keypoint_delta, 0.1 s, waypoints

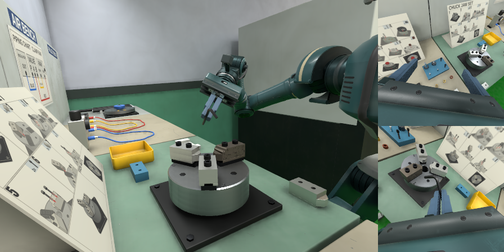R 44 101 529, -49 63 -61, -86 -47 21, 5. L 220 -55 73, -79 60 8, 20 13 97, 110. Base. Camera 263, -1 24 97, 100 6 0

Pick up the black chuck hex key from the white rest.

R505497484494491497506490488 L500500500 B500500500
